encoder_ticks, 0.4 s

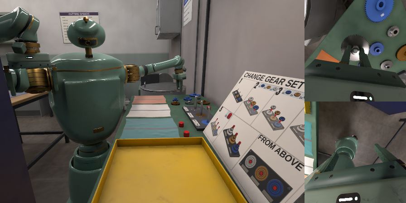R joints 127 60 -67 132 -109 145 -156, 331 -244 220, 0 0 -100, 0 -100 0, 110. L joints 109 140 -79 97 128 -125 89, 74 699 79, -1 10 -100, 100 -1 -1, 25. Torso joints 201. Base. Camera 1017 -241 322, -79 56 -26, 58 81 -1
3497,2736,1283,3553,809,3700,271,110,3289,3639,1152,3151,3505,622,3059,25,201,0,0,2048

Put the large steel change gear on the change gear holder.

3493,2739,1282,3554,809,3697,272,110,3223,3573,1200,3243,3572,626,3108,14,202,0,0,2048
